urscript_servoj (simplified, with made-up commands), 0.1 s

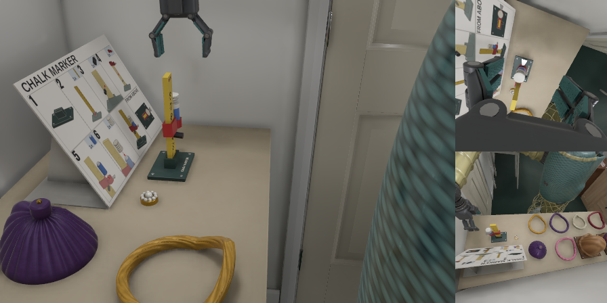R joints 108 6 74 63 114 89 79, 869 119 261, -4 -2 -100, -43 -90 3, 100. Torso joints 568. Camera -90 351 518, 83 -30 -47, -34 -94 1
servoj([1.8885, 0.1110, 1.2938, 1.1073, 1.9843, 1.5455, 1.3848])
rq_move(27)
set_torso([0.568])

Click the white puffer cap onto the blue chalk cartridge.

halt
